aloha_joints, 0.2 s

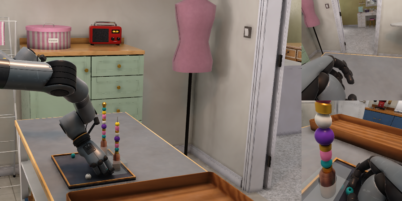R joints 84 31 -106 81 -122 81 -7, 582 -110 10, 43 8 -90, 8 -100 -5, 2, tips 17 31 107, 25 56 109, 6 44 70, -13 41 62. L joints 48 111 -72 138 33 -34 122, 530 293 213, 26 -42 -87, -86 -51 -1, 10, tips 17 -28 107, 26 -64 109, 6 -44 75, -13 -40 66. Torso joints 709. Base. Camera 78 -1494 640, 42 88 -23, 90 -43 4
[0.843, 1.939, -1.249, 2.405, 0.567, -0.591, 2.132, 0.10, 0.017, -0.028, 0.107, 0.026, -0.064, 0.109, 0.006, -0.044, 0.075, -0.013, -0.040, 0.066, 1.472, 0.549, -1.845, 1.406, -2.124, 1.416, -0.127, 0.02, 0.017, 0.031, 0.107, 0.025, 0.056, 0.109, 0.006, 0.044, 0.070, -0.013, 0.041, 0.062, 0.709, 0.000, 0.000, 0.000]

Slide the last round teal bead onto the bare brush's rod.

[0.842, 1.940, -1.249, 2.406, 0.566, -0.591, 2.133, 0.10, 0.017, -0.028, 0.107, 0.025, -0.064, 0.109, 0.006, -0.044, 0.074, -0.013, -0.040, 0.066, 1.494, 0.573, -1.841, 1.446, -2.116, 1.428, -0.129, 0.00, 0.018, 0.035, 0.106, 0.025, 0.053, 0.107, 0.006, 0.044, 0.067, -0.013, 0.041, 0.059, 0.709, 0.000, 0.000, 0.000]
